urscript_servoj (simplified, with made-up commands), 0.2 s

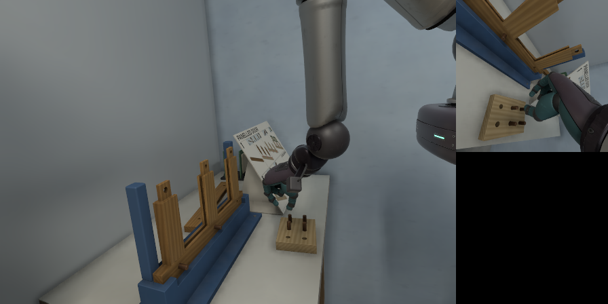R joints -18 54 -2 128 55 -48 -28, 433 -21 105, -1 -39 -92, 96 -27 10, 11, tips 15 28 124, 15 65 125, 6 43 74, -10 40 66, -21 39 59. Torso joints 821. Base. Camera 314 571 377, 39 -90 -21, -92 -38 -9
servoj([-0.3136, 0.9512, -0.0267, 2.2265, 0.9572, -0.8349, -0.4805])
rq_move(226)
set_thumb([0.015, 0.028, 0.124])
set_index([0.015, 0.065, 0.125])
set_middle([0.006, 0.043, 0.074])
set_ring([-0.010, 0.040, 0.066])
set_little([-0.021, 0.039, 0.059])
set_torso([0.821])
set_base([0.000, 0.000, 0.0000])

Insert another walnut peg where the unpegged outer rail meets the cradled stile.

servoj([-0.2863, 0.9883, -0.0491, 2.2076, 0.9182, -0.7798, -0.5932])
rq_move(225)
set_thumb([0.015, 0.029, 0.124])
set_index([0.015, 0.066, 0.126])
set_middle([0.007, 0.043, 0.074])
set_ring([-0.010, 0.041, 0.066])
set_torso([0.819])
set_base([0.000, 0.000, -0.0001])
